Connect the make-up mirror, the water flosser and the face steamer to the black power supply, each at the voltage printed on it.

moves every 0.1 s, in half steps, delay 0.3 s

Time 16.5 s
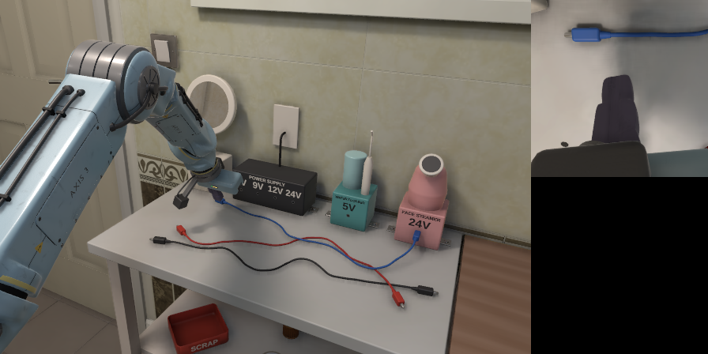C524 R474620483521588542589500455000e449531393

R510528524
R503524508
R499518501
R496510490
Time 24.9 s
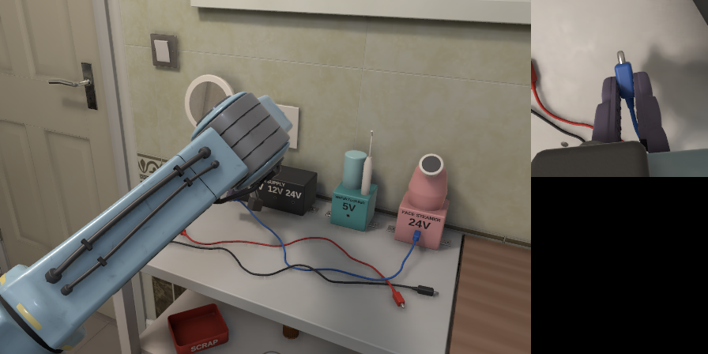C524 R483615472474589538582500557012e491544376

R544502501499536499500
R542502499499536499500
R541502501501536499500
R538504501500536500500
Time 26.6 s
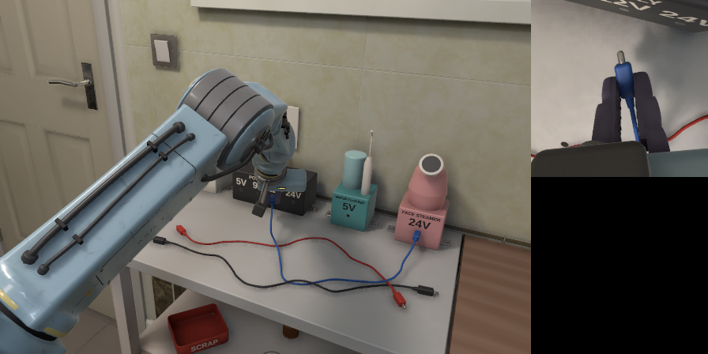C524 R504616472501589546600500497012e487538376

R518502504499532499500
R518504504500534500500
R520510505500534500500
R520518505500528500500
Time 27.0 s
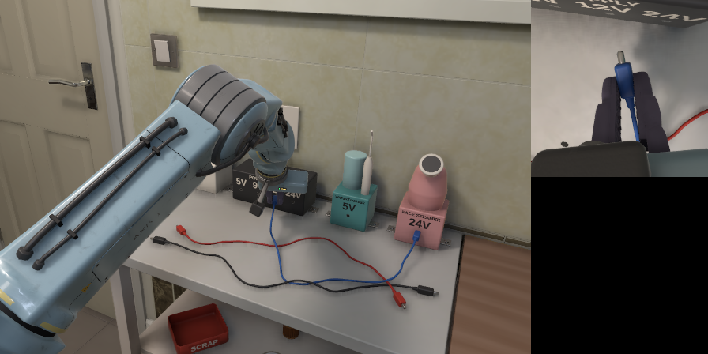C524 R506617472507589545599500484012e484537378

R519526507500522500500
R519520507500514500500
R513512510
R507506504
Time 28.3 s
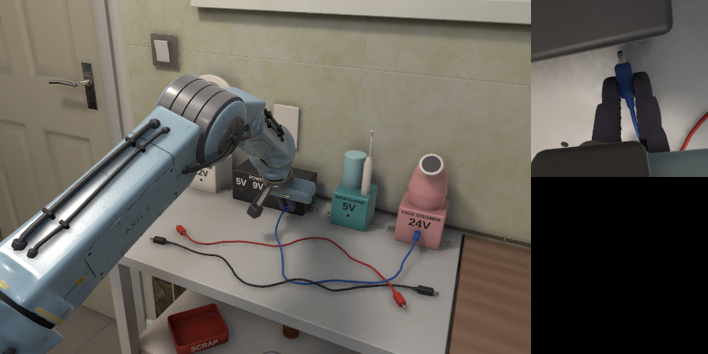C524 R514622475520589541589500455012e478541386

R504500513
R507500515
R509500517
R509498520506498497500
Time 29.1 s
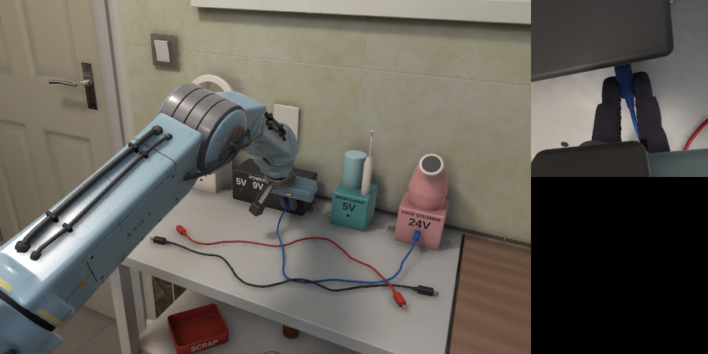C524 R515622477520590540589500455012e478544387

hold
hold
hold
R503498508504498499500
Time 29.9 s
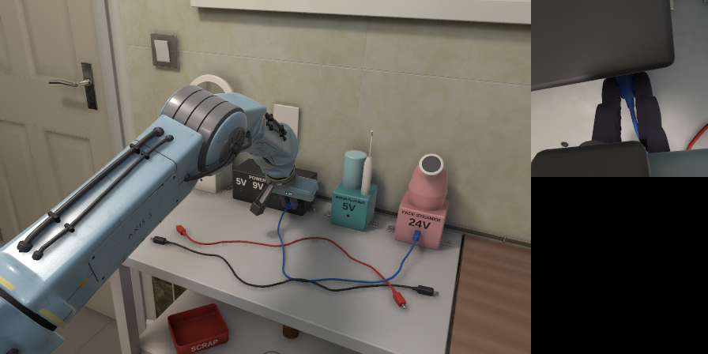C524 R515622478520589540589500455012e478545387

R499498499500500500510
hold
R497498500
hold
hold
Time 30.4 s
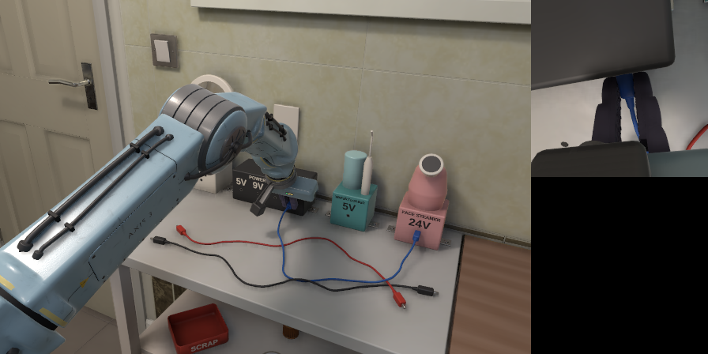C524 R515622478521589541589500455012e478544387

hold
R494486492500492500500e512486484
R486474483500484500500
R478472474500474500500
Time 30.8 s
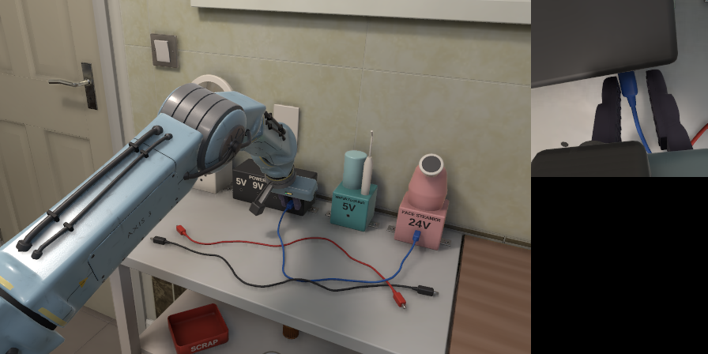C524 R515622478521589541589500455022e478544387

R467484468500466500500
R462490461500462500500
R457494456500462500500
R455498454500462500500
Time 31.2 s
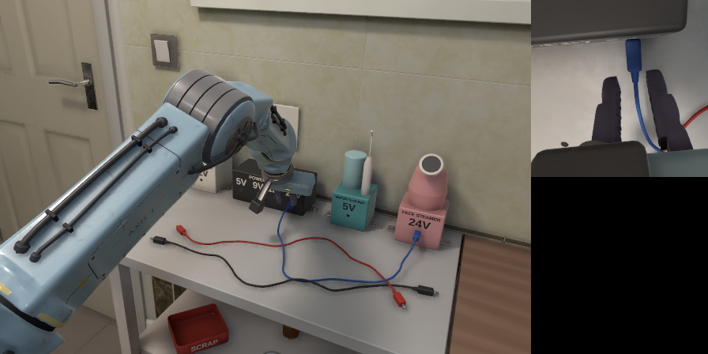C524 R511617474514589543595500469022e481539382

R455498454500462500500
R455500454499462501500
R455500454499462501500
R454502453500462500500
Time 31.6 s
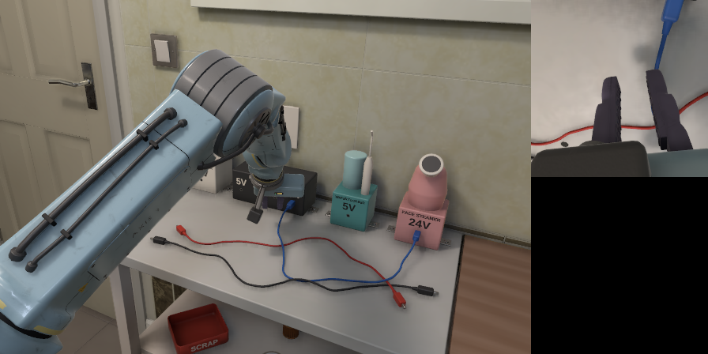C524 R503616466503589546600499494022e486532372

R454502453501462501500
R454502453499462501500
R457502456499462501500
R457502456500462500500
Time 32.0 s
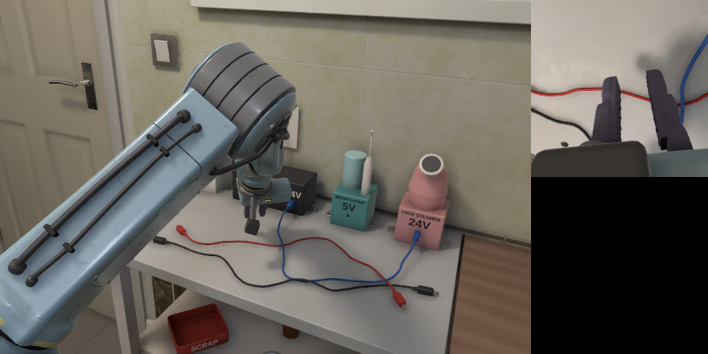C524 R491616454489589544596499526022e492529363

R461502457500462500500
R464502462499468501500
R470504471499474501500
R483502483500486500500e514508488
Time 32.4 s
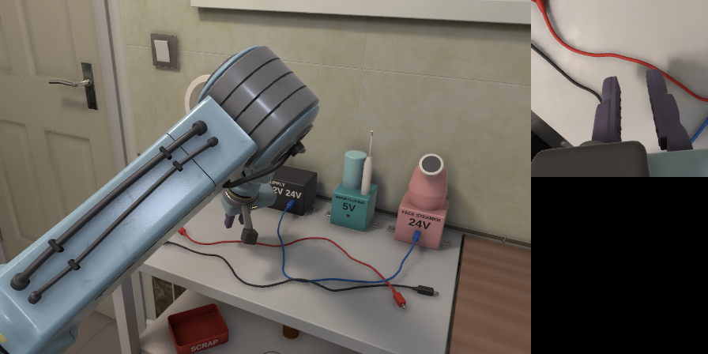C524 R481617444476589539585499553022e497528356

Re508506494
hold
hold
R500500500
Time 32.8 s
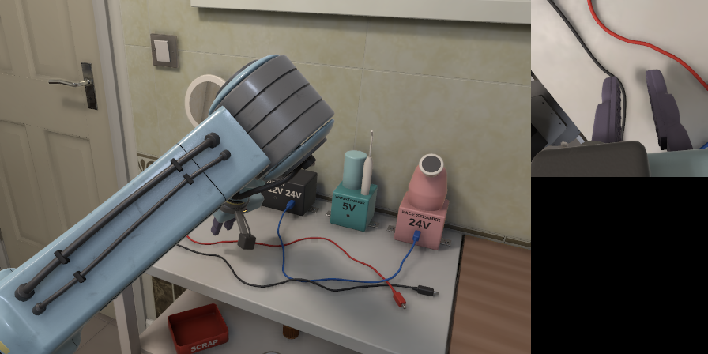C524 R476617439471589534575500566022e500530352

B500509500
B500524500
B499537500
B499542500
B500537500
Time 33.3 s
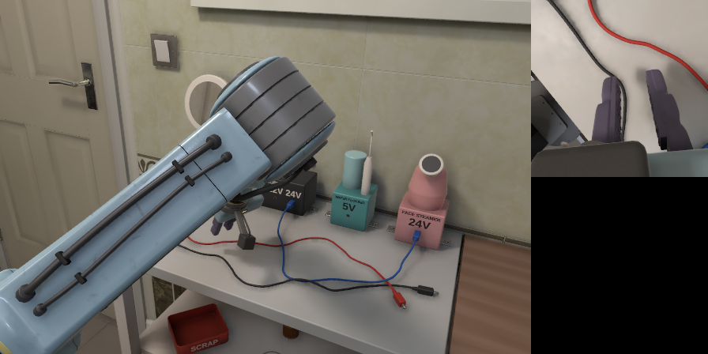C524 R475617439470589534576500565022e499530352

B500524500
hold
hold
hold
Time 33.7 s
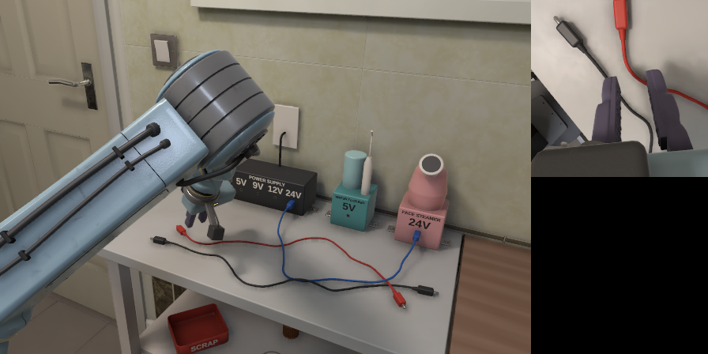C524 R460617447471589534576500566022e485530360

hold
hold
hold
R477526533500510500500
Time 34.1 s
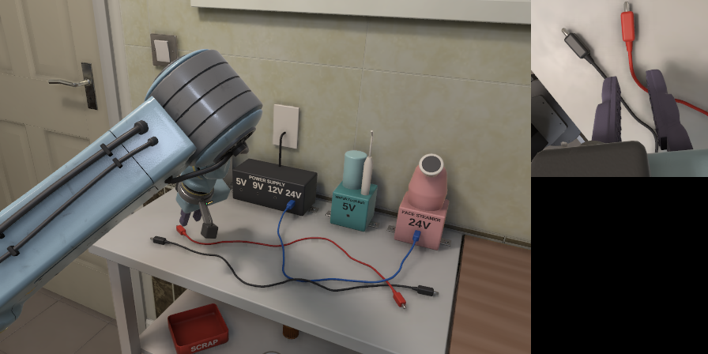C524 R458617448471589534576500565022e483530361

R454550562500520500500
R461550552500514500500
R483534520
R497524506
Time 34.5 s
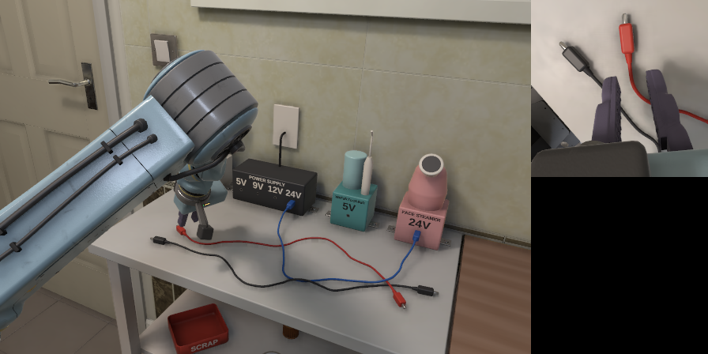C524 R455621452472589536579500562022e481531364

R497518503
R500512500
R501508499
R500504500
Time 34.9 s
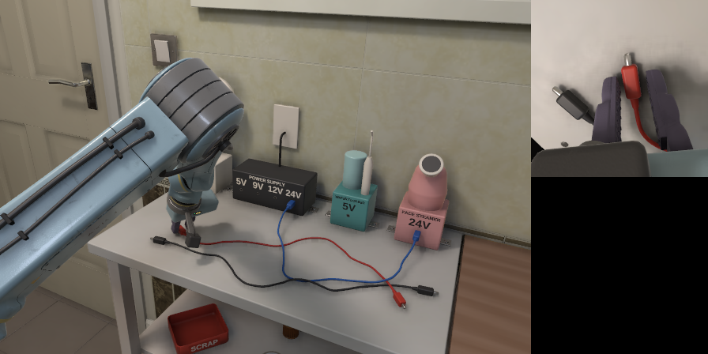C524 R451628457474589537581500558022e477534374

R500504500500500500478
hold
hold
hold
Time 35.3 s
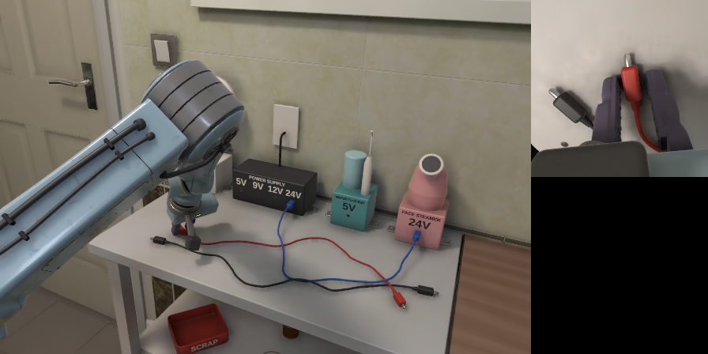C524 R451629457474589537581500558022e477535374

hold
hold
hold
hold
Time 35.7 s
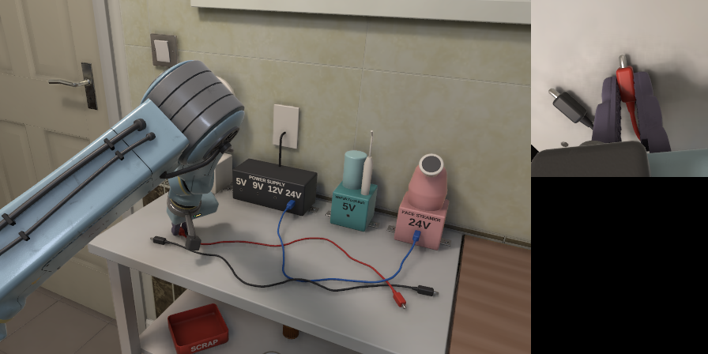C524 R451629457474589537581500558012e478535374

R500492500500506500500
R500478503500514500500
R500460517500524500500
R505454532500530500500
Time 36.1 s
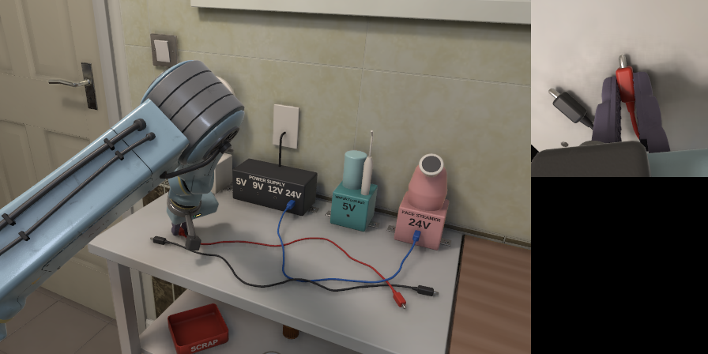C524 R452629457474589537582500558012e478535374

R508454544500532500500
R509460548500534500500
R509472554500534500500
R509484554500534500500
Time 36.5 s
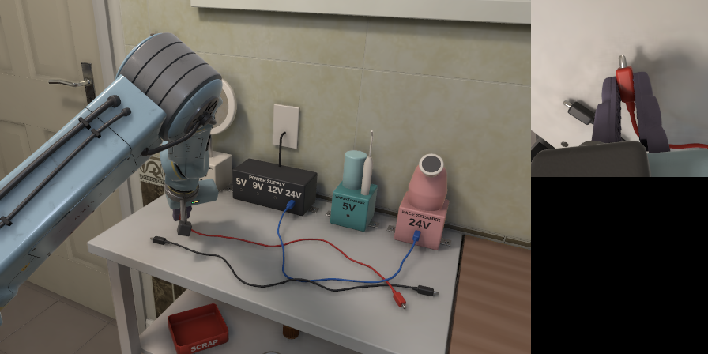C524 R452621462481589542591500541012e471528375

R511494555500534500500
R511498555500534500500
R512502556500532500500
R511502555500532500500
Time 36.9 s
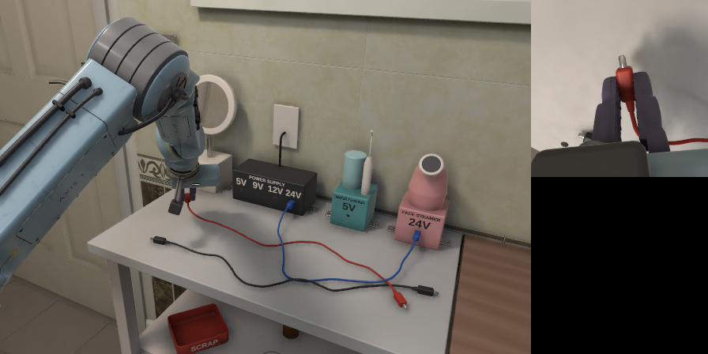C524 R455615474492589545599500516012e461524382

R509504554500534497500
R509504551500534497500
R509502545500528500500
R509502537500522500500
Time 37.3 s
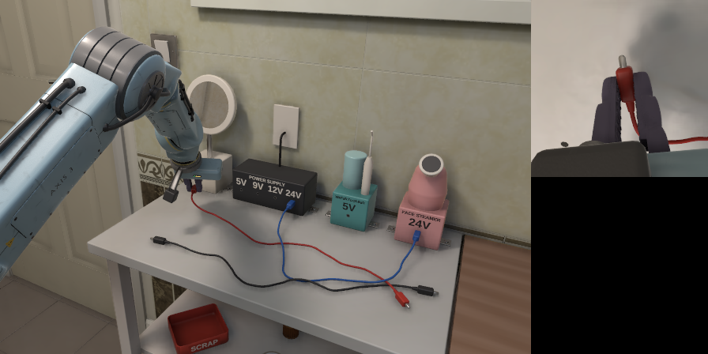C524 R457616486504589545600500491012e451528391

R505502521500512500500
hold
hold
hold
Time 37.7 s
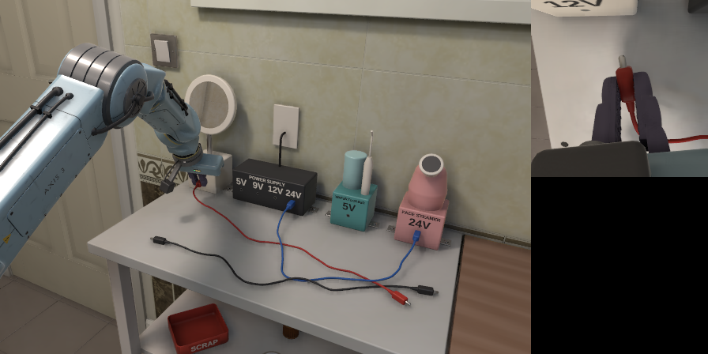C524 R459616495513589544596500472012e443534400

R489504514500510500500
R478512532500520500500
R472522540500522500500
R477526539500520500500
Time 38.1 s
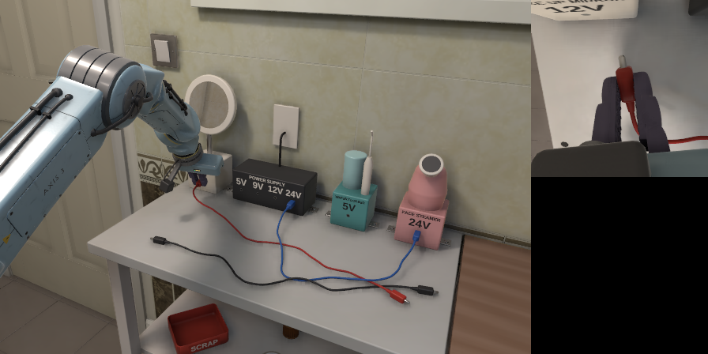C524 R459616495513589544596500470012e442534401

R488520530501512499500
R495514520
R502506510
hold
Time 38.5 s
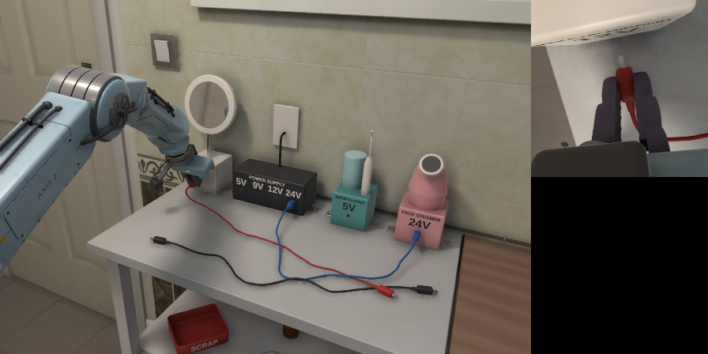C524 R454621504520589541590500456012e434542408

hold
hold
hold
hold
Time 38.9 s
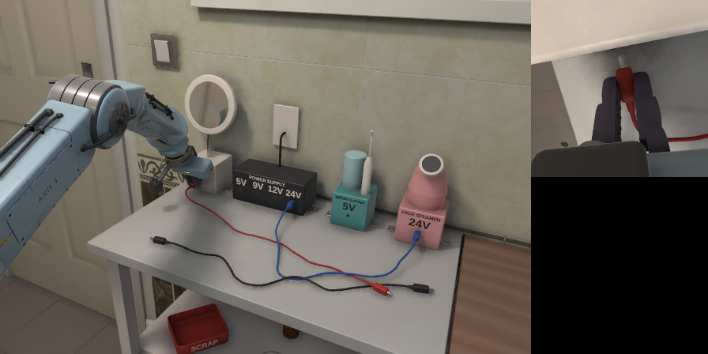C524 R454622506521589541590500456012e432546410

R501498504
R504498507
R504500510
R504500510
R504502510
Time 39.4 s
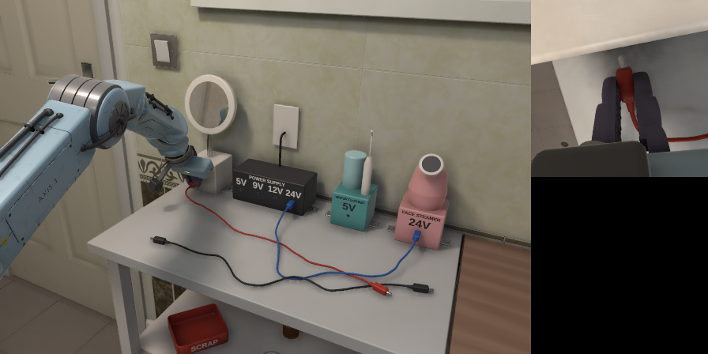C524 R454622506521589541590500456012e432546410

R506502511
R507500515503500500500
R509500517504500499500
R509498520
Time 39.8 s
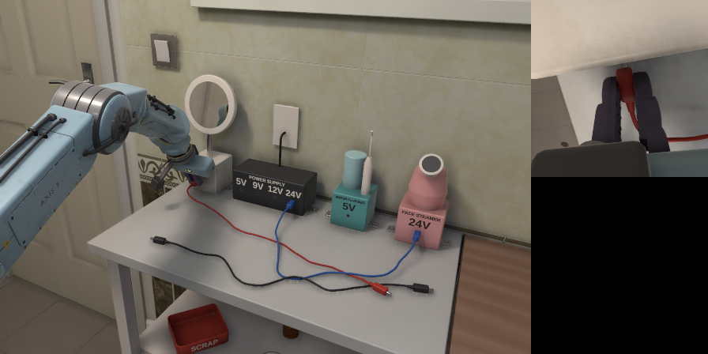C524 R455622507520589541590500456012e433549411

R510498521506498497500
R510500524
R510500524
hold
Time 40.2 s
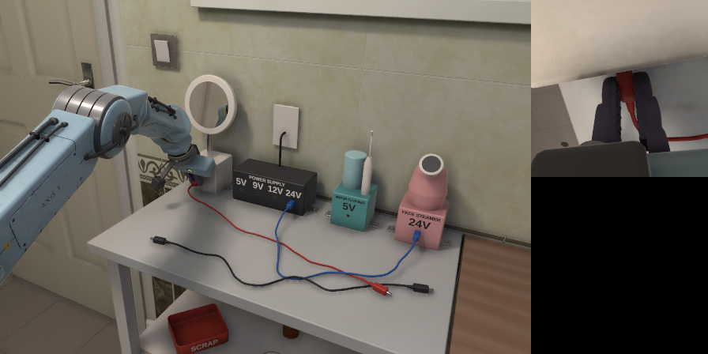C524 R455622508520590540589500454012e433551412

hold
hold
hold
R503498508504498499500
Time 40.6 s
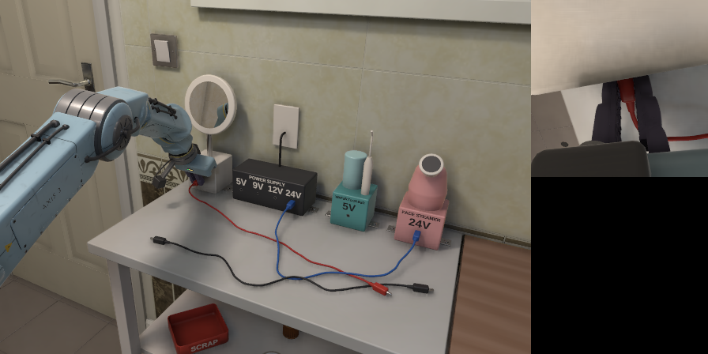C524 R456622509521589540589500454012e432552412

R499498499501498499500
R497498497
hold
hold
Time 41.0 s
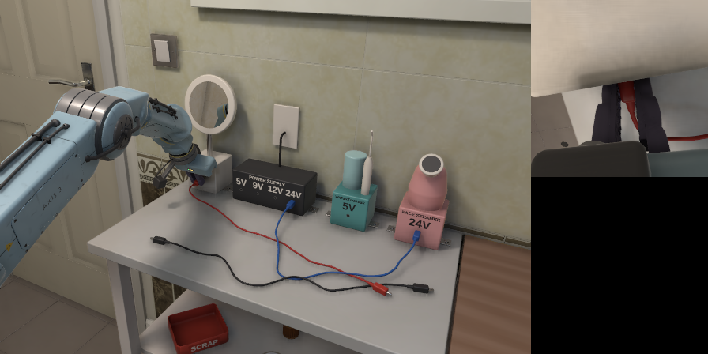C524 R456622509521589540589500454012e433551412

R500500500
hold
hold
hold
R499500499500500500510
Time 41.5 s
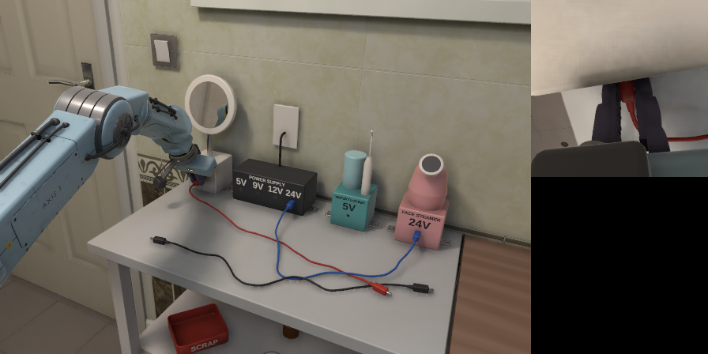C524 R456622509521589541589500455012e433551412

hold
R497498497
hold
hold
hold
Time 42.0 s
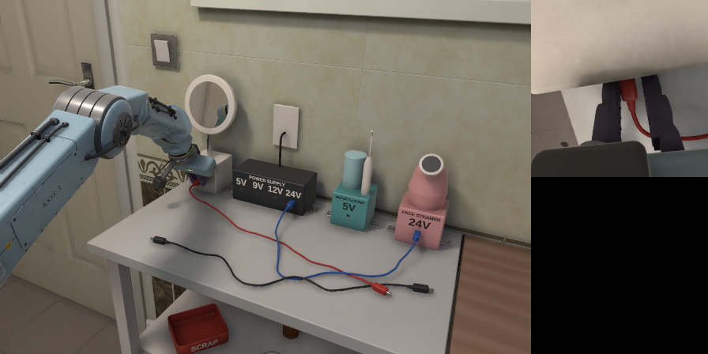C524 R456622509521589541589500455022e432551412

R494486494500506500500
R491472486500514500500
R504472476500524500500
R523486467499534501500
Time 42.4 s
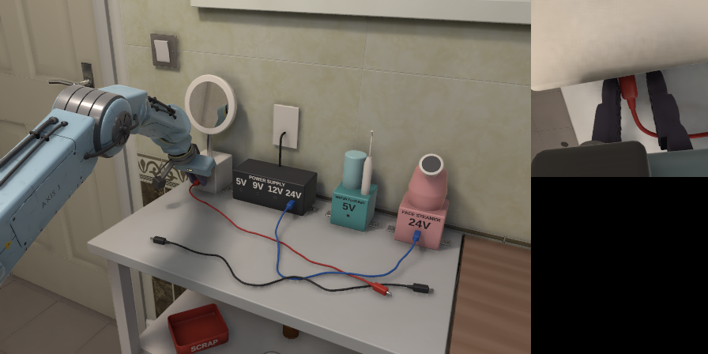C524 R456622509521589541589500455022e432550412

R535492464499536501500
R542494460500538500500
R546496455500538500500
R549498452500536500500
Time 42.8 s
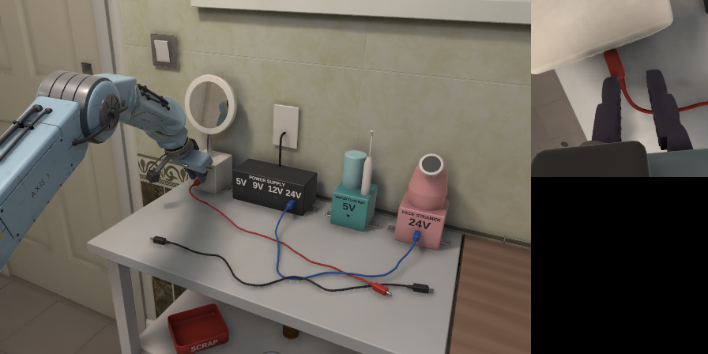C524 R457617504527589537580500440022e429543410

R550500454500536500500
R551502455499536499500
R553500454499538499500
R551500452499538501500
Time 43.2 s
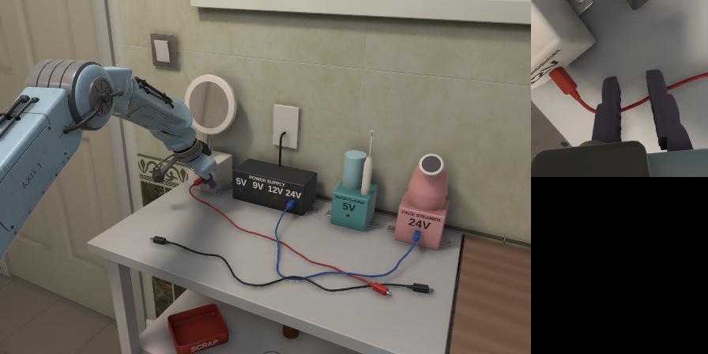C524 R467616494536589528560500420022e428538408

R551500452499536501500
R554500452500536500500
R551500452500536500500
R551502452500536500500
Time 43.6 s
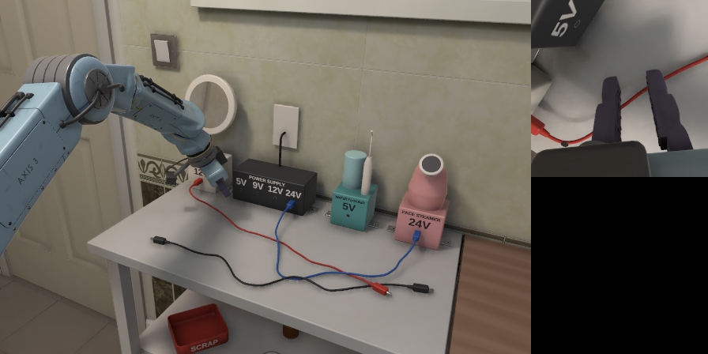C524 R478616484543589516535500406022e428537407

R554502452500538500500
R554502452500538500500
R553500451497536500500
R551500452497536500500
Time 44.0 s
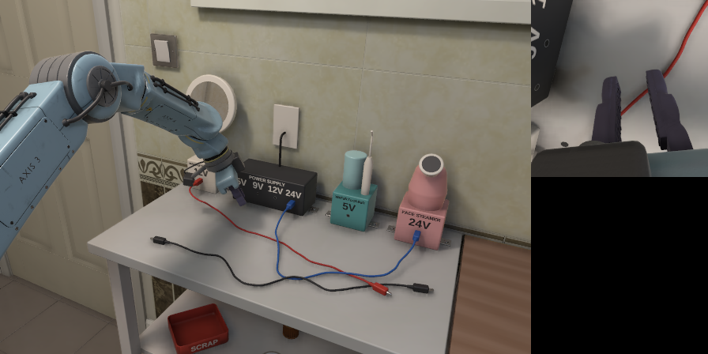C524 R488616474545589506512500401022e431536406

R551500452500536500500
R553502451500536500500
R553500451500536500500
R553502451500538500500
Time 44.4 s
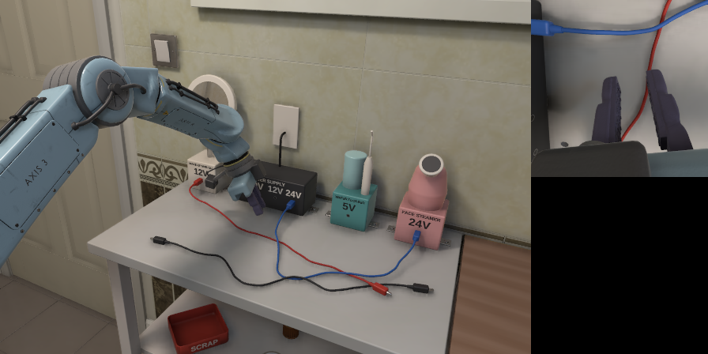C524 R501616462545589490480500402022e436538405

R551500452500536500500e541516489
R551502452500536500500
R551500452500536500500
R549500452500538500500
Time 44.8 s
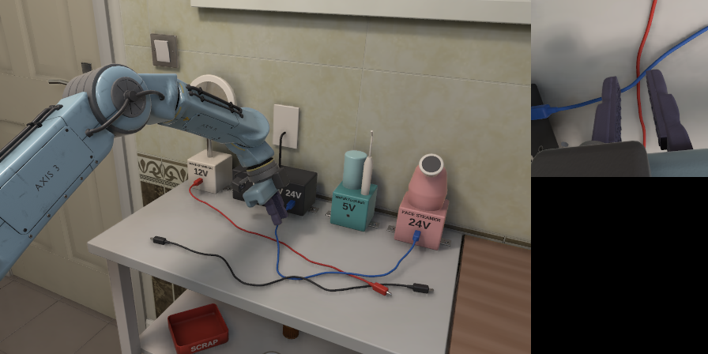C524 R511616453541589480457500410022e442541404

R549502452500538500500
R547502457500534500500
R540502461500530500500
R535504467500526500500
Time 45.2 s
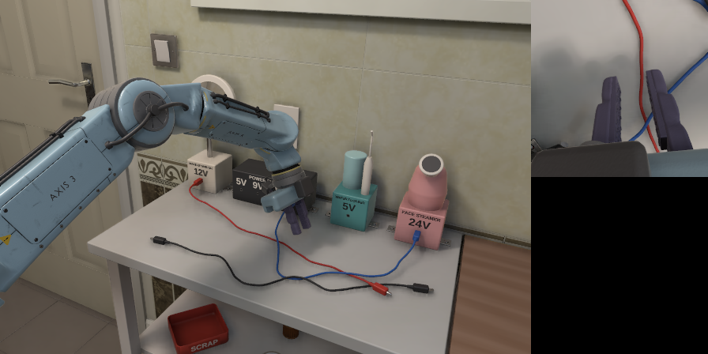C524 R524616441533589468430500428022e452546402

R519504483500514500500
hold
hold
R500500500
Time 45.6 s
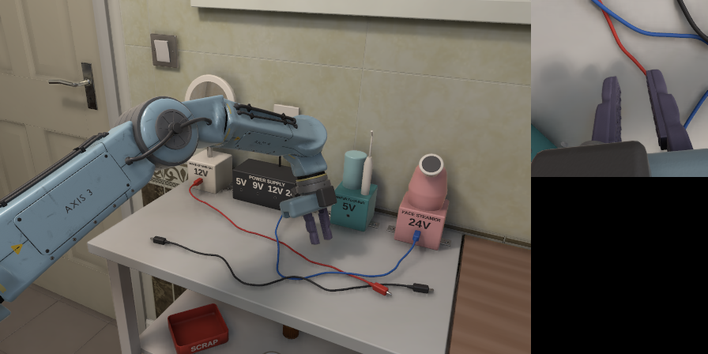C524 R533617432524589462415500447022e460552400

B500499500
B500490500
B500476500
B501463500
